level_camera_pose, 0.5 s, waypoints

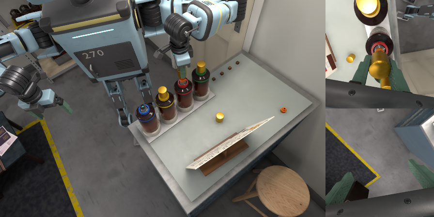R -515 624 388, 0 100 0, 99 0 13, 110. L -9 628 552, 0 100 0, -19 0 98, 35. Base. Camera 910, -12 85 51, 99 14 0
R371656347500600500599500513110 L498657388500600500481500598035 B500500500

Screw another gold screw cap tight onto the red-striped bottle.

L498659388500600500478500598000
